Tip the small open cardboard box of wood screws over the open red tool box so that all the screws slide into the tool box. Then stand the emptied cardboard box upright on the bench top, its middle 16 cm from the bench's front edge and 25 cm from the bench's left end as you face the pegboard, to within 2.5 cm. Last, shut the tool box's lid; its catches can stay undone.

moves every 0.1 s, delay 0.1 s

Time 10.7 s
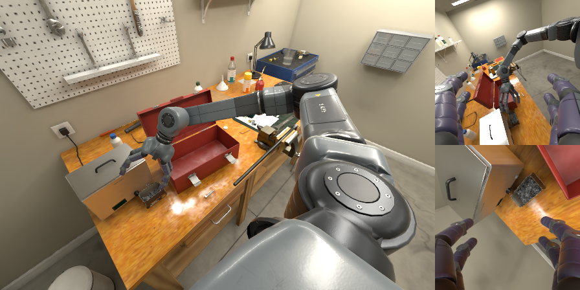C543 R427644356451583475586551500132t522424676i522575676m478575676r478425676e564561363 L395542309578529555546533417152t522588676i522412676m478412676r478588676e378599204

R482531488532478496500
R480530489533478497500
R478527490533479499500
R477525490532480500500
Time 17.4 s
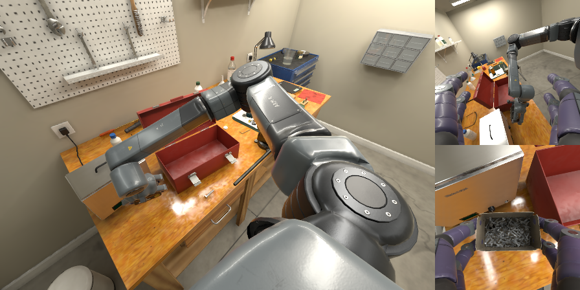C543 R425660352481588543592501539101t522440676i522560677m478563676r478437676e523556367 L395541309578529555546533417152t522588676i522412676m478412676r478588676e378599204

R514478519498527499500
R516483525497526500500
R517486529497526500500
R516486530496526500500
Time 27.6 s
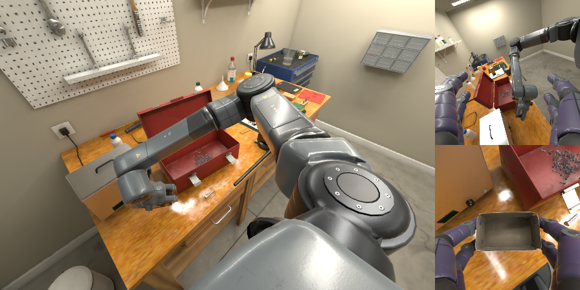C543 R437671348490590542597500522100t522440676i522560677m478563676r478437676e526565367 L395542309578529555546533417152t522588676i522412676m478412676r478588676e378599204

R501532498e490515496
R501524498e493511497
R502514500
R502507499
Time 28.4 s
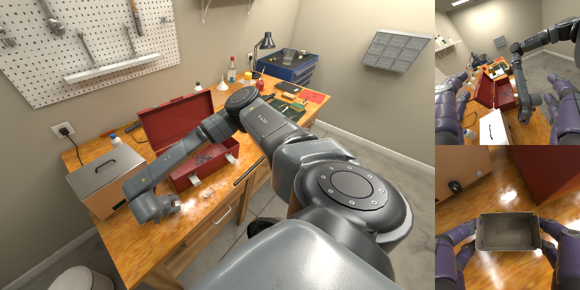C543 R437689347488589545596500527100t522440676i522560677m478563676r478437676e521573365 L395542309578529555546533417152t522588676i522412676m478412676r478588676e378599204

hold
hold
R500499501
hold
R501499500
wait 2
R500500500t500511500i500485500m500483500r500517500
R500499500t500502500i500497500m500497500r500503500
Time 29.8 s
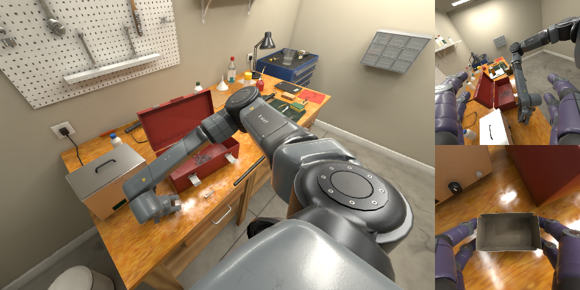C543 R436689348487588545596500527107t522436676i522563676m478566676r478434676e521573365 L395542309578529555546533417152t522588676i522412676m478412676r478588676e378599204

R501498499m500502500r500498500
R501493498
R501484496r500501500
R502472494m500499500
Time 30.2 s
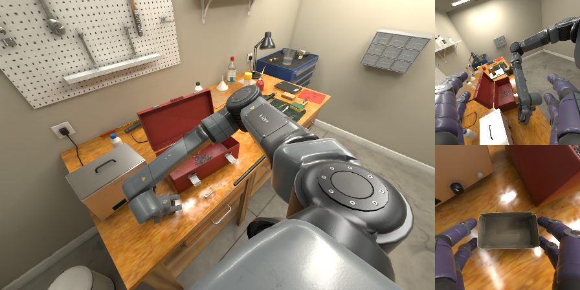C543 R437687347487588545596500527117t522431676i522568677m478569676r478431676e521572365 L395542309578529555546533417152t522588676i522412676m478412676r478588676e378599204

R504462494500502502500t500505500i500497499m500495500r500505500
R506456497499506504500
R507452504498509507500t500510500i500491500m500489500r500511500
R507450514497512510500i500495500m500494500r500505500e536480503
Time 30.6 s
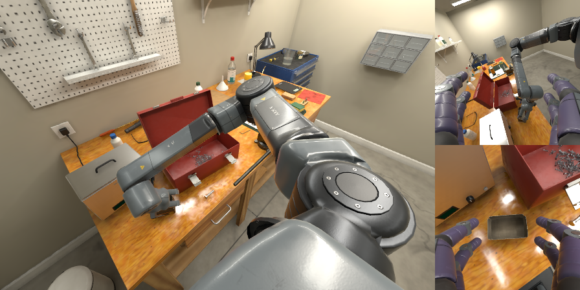C543 R439669345485588545598505521110t522436676i522565676m478565676r478435676e528566367 L395542309578529555546533417152t522588676i522412676m478412676r478588676e378600204

R506450523496514511500t500507500i500489500m500490500r500510500e540480501
R504451531496514510500t500505500i500495500m500494500r500505500
R503453535497513510500t500505500i500490500m500489500r500511500
R502455536497513510500t500506500i500495500m500495500r500505500
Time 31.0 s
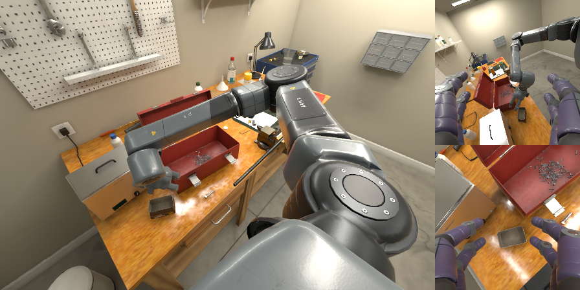C543 R441647356480588543597522500092t522444676i522556676m478555676r478444676e545558368 L395542309578529555546533417152t522588676i522412676m478412676r478588676e378600204

R503457538497513510500t500507500i500490500m500495500r500505500
R506462542497512510500t500507500i500495500m500495500r500505500
R509467546497512510500i500495500m500495500r500505500
R512473551497511510500t500505500i500495500m500495500r500505500
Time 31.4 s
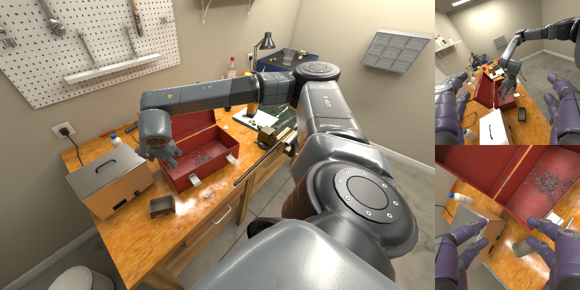C543 R443629374474586543591537480075t522453676i522547676m478548676r478451676e561555365 L395542309578529555546533417152t522588676i522412676m478412676r478588676e378600204

R514477553497511509500t500505500i500495500m500495500r500505500
R515479553497511509500t500505500i500495500m500495500r500505500
R514478553498511509500t500505500i500496500m500495500r500505500
R514478553498510509500t500502500m500498500r500503500
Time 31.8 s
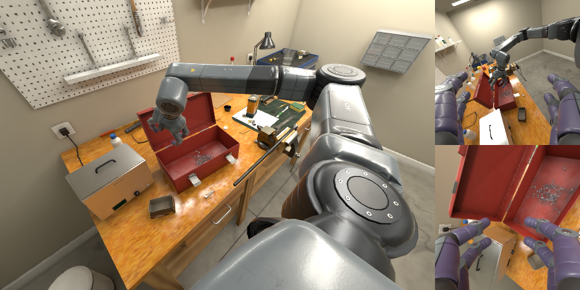C543 R448618398470585544580548463064t522458676i522542676m478542676r478457676e573555360 L395542309578529555546533417152t522588676i522412676m478412676r478588676e378600204

R514479553498510509500t500506499i500491499m500492499r500509499
R514478553498511509500t500501500i500499500m500499500r500501500e506497496
R514479552498511509500t500506499i500493499m500493499r500507499e503496498
R511482552498510509500t500501500i500500501m500499500r500501500e499497500
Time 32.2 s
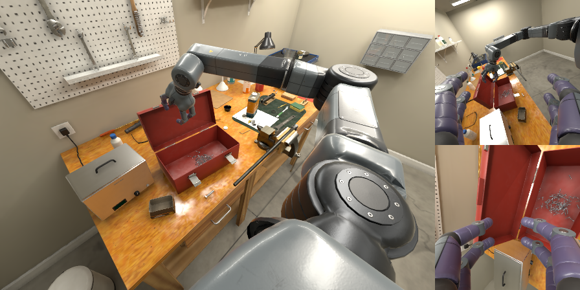C543 R454608422466582546565556449055t522463676i522537676m478538675r478462676e577554358 L395542309578529555546533417152t522588676i522412676m478412676r478588676e378600204

R505488549498510508500t500503500i500495500m500496500r500505500
R494497543499508507500t500500501i500501501m500500501r500500501
R487505535499506505500i500501500
R486507524500504503500t500499500
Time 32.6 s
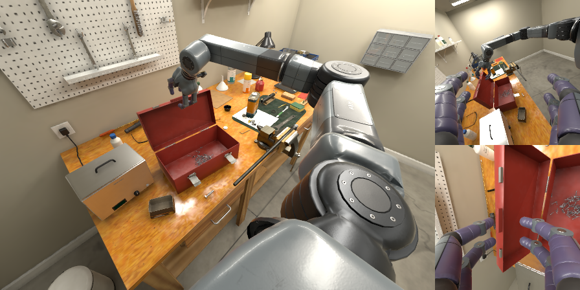C543 R454604443463580548551560439050t522465676i522534676m478535676r478465676e573553360 L395542309578529555546533417152t522588676i522412676m478412676r478588676e378599204

R490506512501502502500
R496503503
R499500499
hold
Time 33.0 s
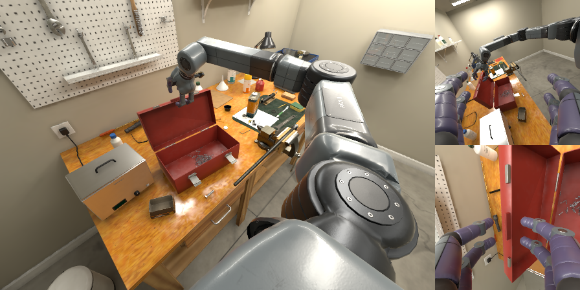C543 R451606448462579549548561437052t522464676i522536676m478536676r478465676e568553362 L395542309578529555546533417152t522588676i522412676m478412676r478588676e378599204

R500501499500500500500
R499503501
R497506503
R495510506
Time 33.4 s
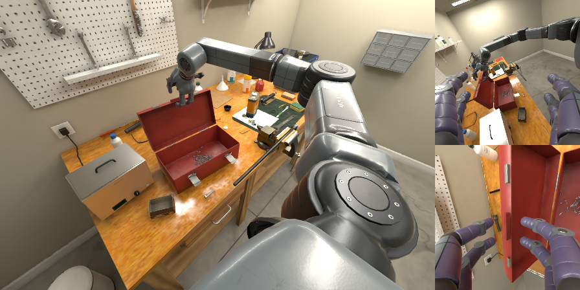C543 R451607448462579549548562438052t522464676i522536676m478536676r478465676e567554362 L395542309578529555546533417152t522588676i522412676m478412676r478588676e378599204

R492517511
R489522514
R488526514
R491524511
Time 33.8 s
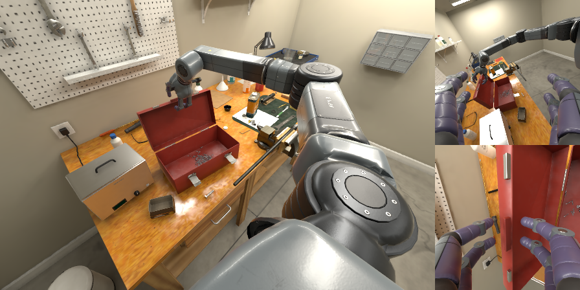C543 R447615454463579548548561437052t522464676i522536676m478536676r478465676e562555364 L395542309578529555546533417152t522588676i522412676m478412676r478588676e378599204

R497521504500500500500
R504513496499500499500
R510502487497500498500
R515493480495500497500
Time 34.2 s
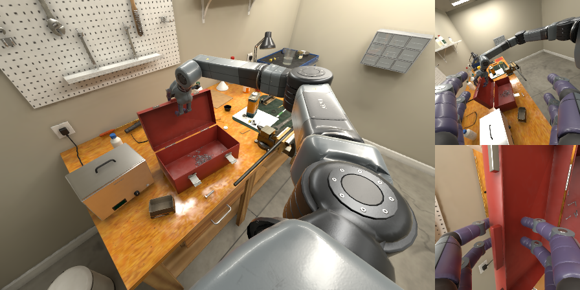C543 R447623454464580547549560436055t522462676i522536676m478536676r478464676e558558365 L395542309578529555546533417152t522588676i522412676m478412676r478588676e378599204

R519490475494500495500t500503500
R521489472494500494500t500505499i500495499m500495499r500506499e517492494
R523488471493500495500t500510498i500487497m500487497r500513497e518491493
R524490469493500496500t500514496i500481495m500481495r500520494
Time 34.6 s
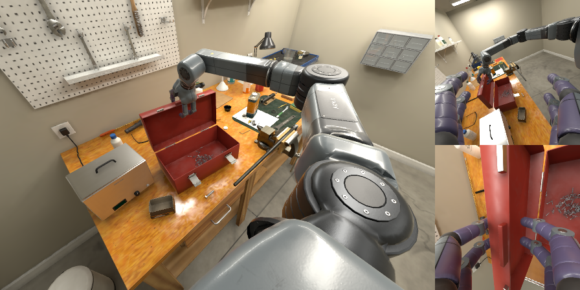C543 R455619443469586540553551432051t522463676i522534676m478533676r478466676e566556363 L395542309578529555546533417152t522588676i522412676m478412676r478588676e378600204

R525494467495500496500t500507499i500490498m500490498r500512497
R526499467t500494502i500511503m500511503r500490502
R527504466501500501500
R527511465503500503500t500493501i500514502m500514502
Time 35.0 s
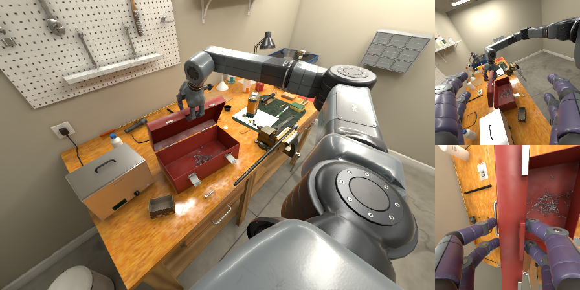C543 R466617428472589536554546430040t522469675i522527675m478527675r478472675e577555358 L395542309578529555546533417152t522588676i522412676m478412676r478588676e378599204

R526518466506500505500i500505500m500506500r500496500
R524523468507500506500t500499500i500502500r500499500
R522526470508500506500
R520528473508500506500t500499500i500501500m500501500r500499500
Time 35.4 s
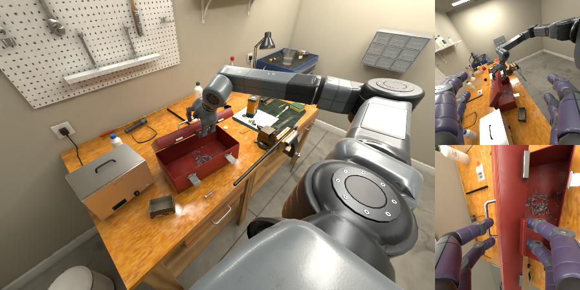C543 R478626414466582545550557435054t522464676i522538676m478538676r478464676e595557345 L395542309578529555546533417152t522588676i522412676m478412676r478588676e378599204

R518531476508500507500t500499500i500500499m500500499e525504472 Le500500500
R516531479508499506500t500498500i500500499m500501500r500498500
R513529482507499506500t500498500m500499500r500498500
R511528486506500505500t500497500i500500499m500499500r500497500
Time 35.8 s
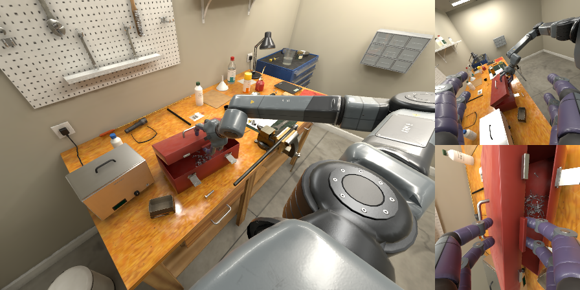C543 R485639404458572555544570443059t522463676i522541676m478540676r478463676e607559333 L395542309578529555546533417152t522588676i522412676m478412676r478588676e378599204

R508525489506500504500m500499500
R506523491505500504500t500497500m500500499r500497500
R504520493504500503500i500499500
R503516494503500502500t500498500i500499500m500500499r500497500
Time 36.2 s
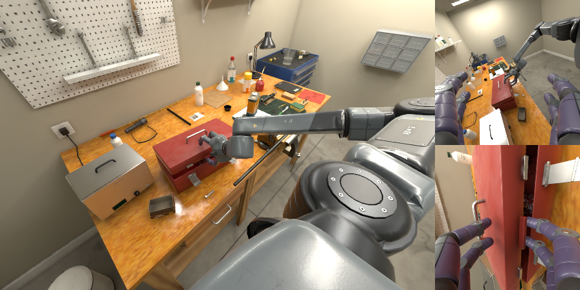C543 R488651400453563561539577450064t522460676i522543676m478542676r478460676e610559329 L395542309578529555546533417152t522588676i522412676m478412676r478588676e378599204

R502511496502500502500i500499500
R502507498t500499500e501507497
R503506499501501500500e504515492
R502506499t500499500e506521488
